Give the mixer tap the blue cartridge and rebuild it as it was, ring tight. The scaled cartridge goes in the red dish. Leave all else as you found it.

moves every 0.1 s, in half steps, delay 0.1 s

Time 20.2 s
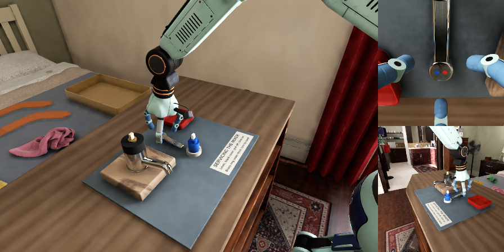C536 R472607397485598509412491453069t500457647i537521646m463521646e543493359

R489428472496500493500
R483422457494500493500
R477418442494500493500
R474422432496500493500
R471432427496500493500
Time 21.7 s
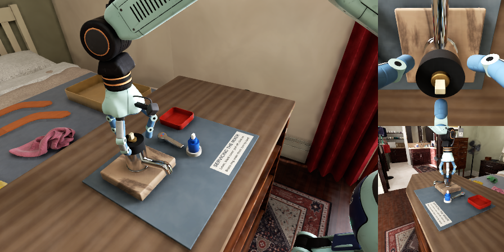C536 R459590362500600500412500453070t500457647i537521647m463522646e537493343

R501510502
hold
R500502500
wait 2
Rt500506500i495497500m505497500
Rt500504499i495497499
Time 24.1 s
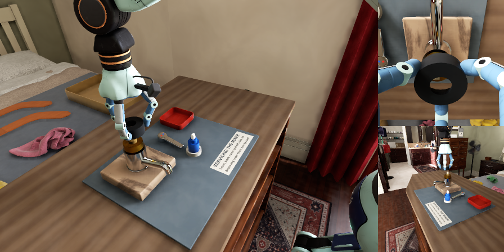C536 R465575354500600500412500453051t500467645i528517645m471518646e546479338

R563542424
R560556427
R551566435
R545576443
R538584455
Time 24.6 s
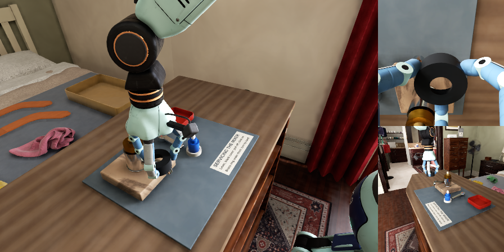C536 R480587336500600500412500453051t500467645i528517645m471518646e551474332

R528584466
R517578479
R508568490
R501552498
R502540499
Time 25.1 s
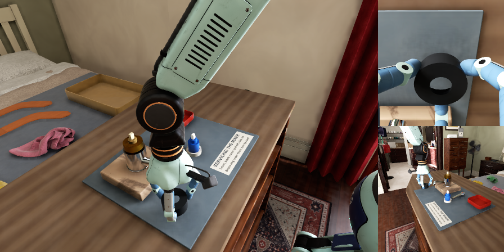C536 R487610328500600500412500453051t500467645i528517645m471518646e542482330

R500526500
R500516500
R500508500
hold
hold
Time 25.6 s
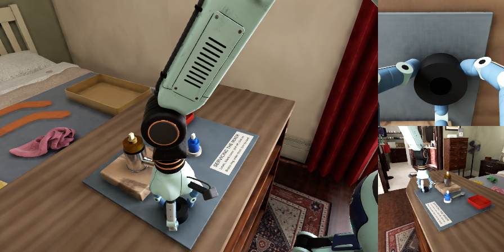C536 R487615328500600500412500453051t500467645i528517645m471518645e540484330

R500504500t500517494i477487490m523486490
R500500500500498500500t500501500i499500500m501500500
Rt500498500i501501500m499501500
R500500500t500496500i503502500m497502500
R500494500t500495500i505503500m496502500
R500484500t500494501i506503501m495502501
R500472500t500497501
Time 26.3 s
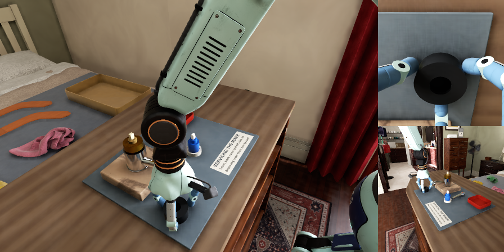C536 R487614328500600500412500453062t500461646i533520646m467520646e541483330

R500462500500504500500i502501501
R499450502500524500500i501500500
R497440505500548500500
R491424513500576500500t500499500
R483412521499596498500
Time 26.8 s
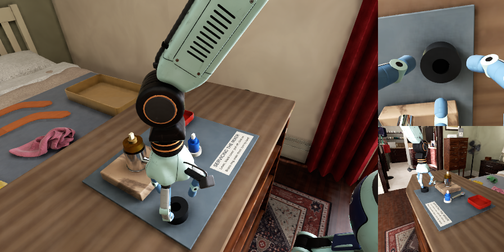C536 R487601329499600500403499477067t500459647i536521647m464521647e549475330

R474410534499606498500
R464416544500608500500
R452430556500606500500
R446444563500604500500
R440460573502606499500
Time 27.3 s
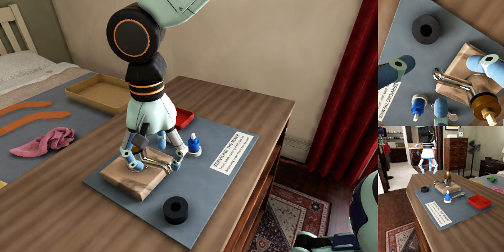C536 R477578340500600500427500569068t500458646i536521646m464521647e552473334

R437478576502606499500
R438502574500604500500
R445524568501606502500
R461542549502606501500
R478550526502604501500
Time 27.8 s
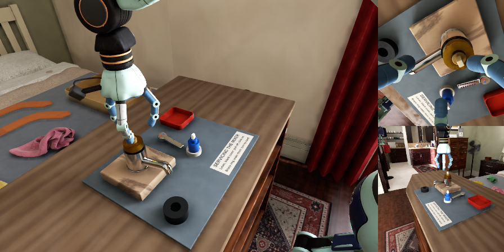C536 R461578360500600500520500598068t500458646i536521646m464521647e540488342

R491550513501606502500
R497542503501606502500
R500532500502606499500
R499526498500602500500
R499518498501584502500
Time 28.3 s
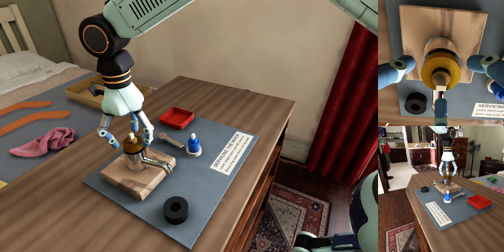C536 R459589362501600500593499536068t500458646i536521646m464521647e537493343

R502512499500564500500
R500504500500536500500
hold
R500500500
hold
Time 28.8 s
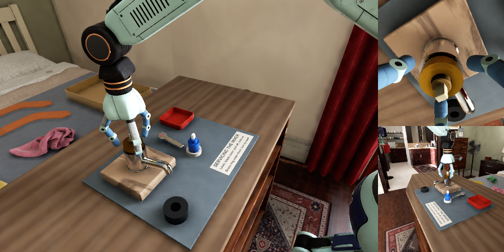C536 R459591362500600500600500497068t500458646i536521646m464521647e536493343

Rt500506500i495497500m505497500
Rt500512500i490494500m511494500
Rt500511500i490494500
Rt500511497i486492496m514492495
Rt500524490i470482484m530482484
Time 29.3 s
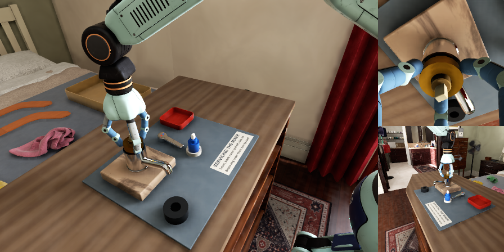C536 R459591362500600500600500497047t500468646i528516647m473516647e536493343

Rm528483484
Rt500523490i471483484m529484484
R500502500t500523490i471483484
R500504500500498500500
R500504500500492500500
R500506500500486500500
R500506500500480500500
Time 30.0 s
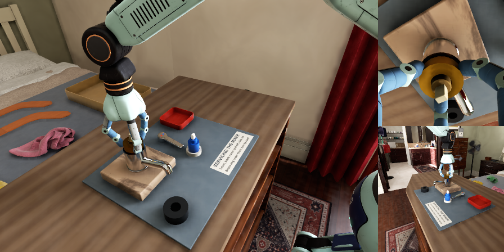C536 R459591362500600500600500503044t500470645i527516646m474515646e536493343

R500506500500474500500t500523490i470482484m530483484
R500506500499470498500
R500506500499466498500t500524490i470481483m530483483
R500506500500462500500
R500506500500454500500
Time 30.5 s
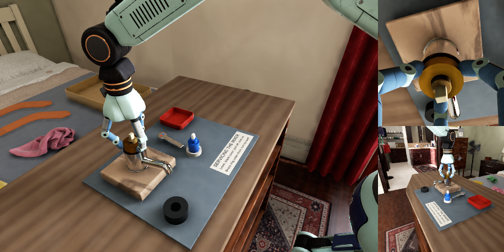C536 R459591362500600500596500527044t500470645i526516646m474515646e536494343

R500506500500440500500m530484484
R500504500500424500500
R500504500500404500500
R500502500500390500500
R500500500500382500500
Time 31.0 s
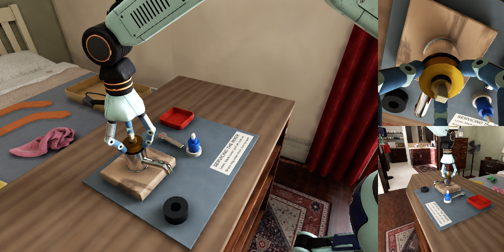C536 R459591362500600500555500583044t500470645i527515646m474515646e536493343

R500500500499382498500
R500498500499384498500t500523490i471482484
R500496500500384500500
R500496500500384500500
R499496498500382500500
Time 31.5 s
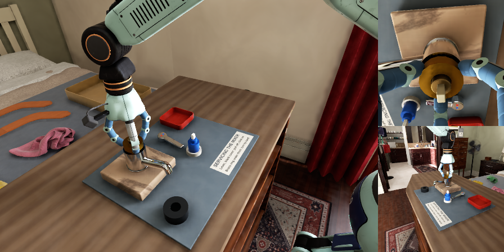C536 R459591362500600500440500580044t500470645i527515646m474515646e536493343

R499496498500382500500
R500496500498382501500
R500496500500382500500
R499496498500382500500
R499496498500380500500
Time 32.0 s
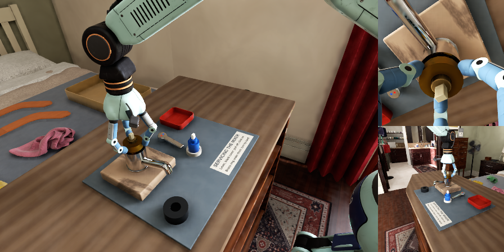C536 R459591362500600500402500482044t500470645i526515646m474515646e537493343

R499496498500382500500
R499496498500382500500
R500496500500382500500
R500496500500382500500
R499494498500384500500
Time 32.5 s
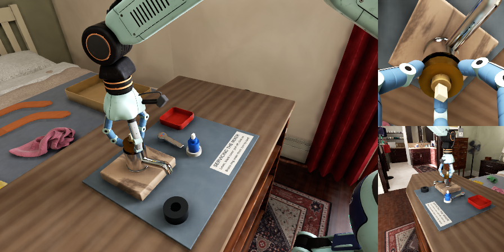C536 R459591362500600500473500404044t500470645i527515646m474515646e536493343

R499494498500384500500
R499496498500380500500m530485484
R502494499500380500500
R502494499500388500500
R502494499500410500500
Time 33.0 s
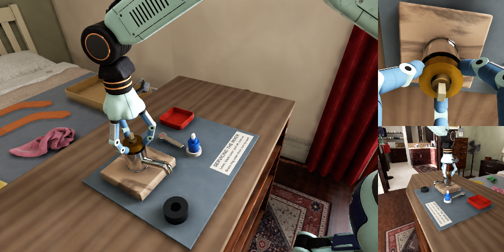C536 R459591362500600500574499433044t500470645i527515646m474515646e536493343

R502494500500440500500
R500494500500466500500
hold
hold
Rt500517494i477487489m522488490
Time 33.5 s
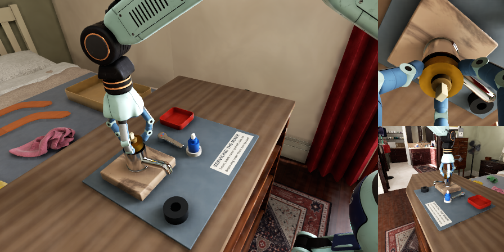C536 R459591362501600500590499457044t500470645i527515646m474515646e536494343

R502496499501502502500t500506498i492495497m508496497
R502496499501508502500t500499500i501500500m499500500
R500496500500516500500t500497500i503501500m497501500
R500496500500534500500t500496500i504502500m496502500
R502500499500556500500t500494500i504503500m494503500
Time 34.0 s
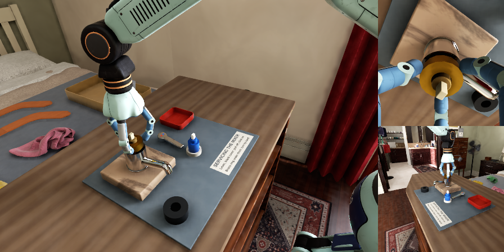C536 R459590362500600500585500448050t500467646i530516646m472516646e537493343

R502502499500582500500
R500502500500606500500
R500502500500616500500
R500502500499616498500
R500502500500618500500
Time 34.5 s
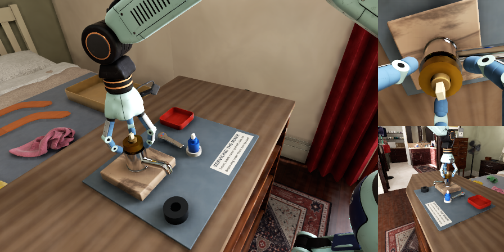C536 R459590362500600500502500400061t500462646i533519646m467519646e537493343

R500502500500618500500
R500500500500618500500
R500500500500618500500
R500500500500618500500
R500500500500616500500
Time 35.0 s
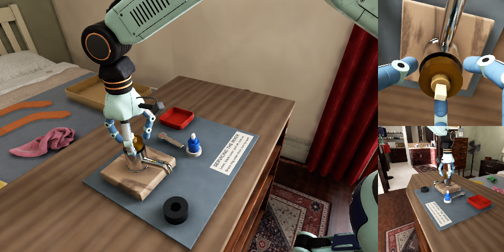C536 R459591362500600500411500454061t500462646i533519646m466519646e537493343

R500500500500616500500
R500500500500618500500
R500500500500616500500
R500500500500618500500
R500500500500618500500
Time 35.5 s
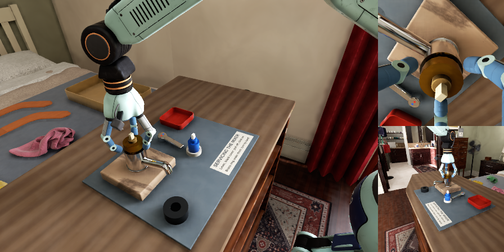C536 R459591362500600500420500560061t500462646i533519646m466519646e536493343

R500500500501616502500
R500500500501616502500
R500500500500616500500
R500500500500618500500
R500500500500618500500
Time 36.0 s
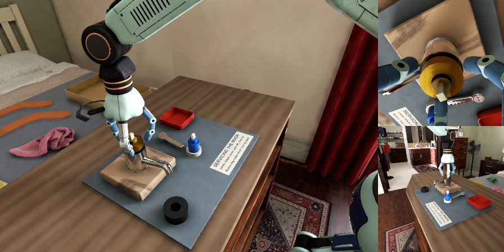C536 R459591362500600500517500599061t500462646i533519646m466519646e537493343

R500500500500618500500
R500500500500616500500
R500500500500618500500
R500500500500614500500
R500500500500592500500
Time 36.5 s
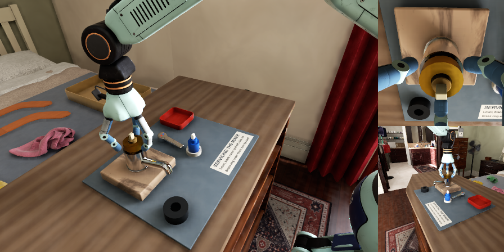C536 R459591362500600500592500539061t500462646i533519646m466519646e537493343

R500500500500568500500
R500500500502538499500
hold
hold
hold
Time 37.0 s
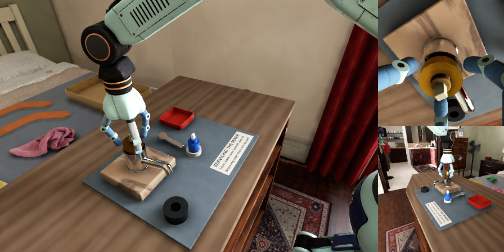C536 R459591362500600500600500497061t500462646i533519646m466519646e536493343

Rt500509500i496498500m504498500
R500500500500498500500
R500500500500492500500t500504500
R500500500500484500500t500498500i496498500m504498500
R500500500498466501500
R500500500498444501500i497498500m503498500
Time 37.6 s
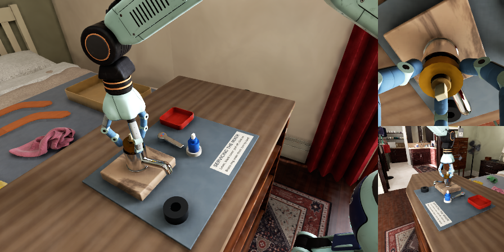C536 R459591362500600500600500507050t500466646i529516646m471517646e536493343

R500498500500416500500t500508498i491495497m509495497
R500498500500396500500t500524491i472483485m528484486
R499500498500386500500t500536481i458475468m542477469
R500498500500384500500t500535481i457475467m542477468
R500498500500384500500t500532484i460476471m539478472
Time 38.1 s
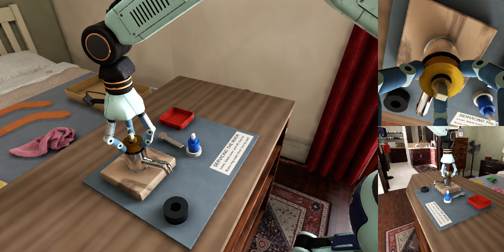C536 R459591362500600500548500588044t500471645i526516645m474514645e537493343

R500498500500382500500t500529485i463477474m537480475
R500496500500380500500t500528487i464478477m536481477
R500496500500380500500t500527487i465479477m535482478
R500496500500382500500t500526488i465479478m535483479
R500496500500384500500i466479478
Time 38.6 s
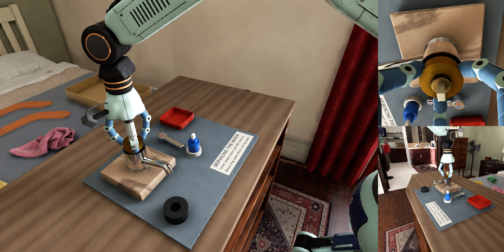C536 R459591362500600500443500582044t500470645i526516646m474514645e537493343

R499496498500382500500i466479479
R499496498500382500500
R499496498499382498500
R499496498499384498500t500525489m535484480
R499496498500384500500
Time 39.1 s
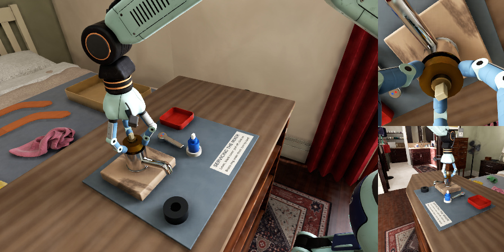C536 R459591362500600500400500495044t500470645i526516646m474514645e537493343

R499496498500382500500i467480480
R499496498500382500500
R501496498500384500500
R501496498500380500500
R501496498499384498500
